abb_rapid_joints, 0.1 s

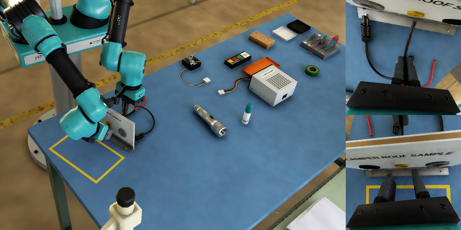R joints -3 64 57 17 77 -118, 732 -129 47, -30 57 -77, 88 47 0, 38. L joints -22 55 88 -20 40 -33, 687 -8 64, 5 -13 -99, -94 -34 -1, 5. Camera 1605 -507 1081, -56 43 -70, 54 84 9
T_ROB_R: MoveAbsJ [-2.7,64.1,57.2,17.0,76.5,-118.5], vmax, fine, tool0;
T_ROB_R: g_MoveTo 38.0;
T_ROB_L: MoveAbsJ [-22.2,55.5,88.0,-20.4,40.3,-32.5], vmax, fine, tool0;
T_ROB_L: g_MoveTo 5.3;

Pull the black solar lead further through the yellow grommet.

T_ROB_L: MoveAbsJ [-22.1,55.6,87.8,-20.4,40.3,-32.6], vmax, fine, tool0;
T_ROB_L: g_MoveTo 0.1;
